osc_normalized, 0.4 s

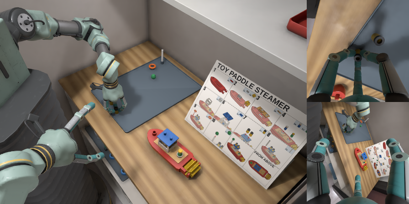R 369 -36 327, 7 84 -53, 96 8 26, 142, tips 0 -82 147, 71 41 147, -71 41 147. L 305 299 32, 0 0 -100, -46 89 0, 15, tips 0 15 147, 13 -7 147, -14 -8 147. Base. Camera 660 -371 881, -17 65 -74, 97 25 -1

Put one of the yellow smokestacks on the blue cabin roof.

[0.000, 0.000, 0.000, 0.000, 0.000, 0.000, -1.00, 0.000, 0.000, 0.000, 0.000, 0.000, 0.000, 0.000, 0.000, 0.000, 0.000, 0.000, 0.076, 0.000, 0.000, 0.000, 1.00, 0.000, 0.000, 0.000, 0.000, 0.000, 0.000, 0.000, 0.000, 0.000, 0.000, 0.000, 0.000]
